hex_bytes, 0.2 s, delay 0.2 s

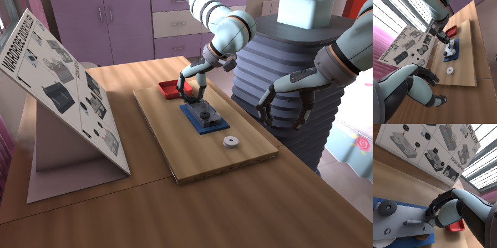R 15 334 627, 0 100 0, -97 0 23, 19, tips 13 24 105, 20 56 106, 6 55 106. L 174 261 399, 0 100 0, 92 0 -40, 33, tips 12 -17 105, 20 -62 105, 5 -62 105. Base. Camera 392, 0 55 83, 100 0 0

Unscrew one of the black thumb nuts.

7FA7FD7FE7F28146D0FC480C8967C67F47BD7E57F47B57DE800800800800800800968800800800800800800800800800800800800
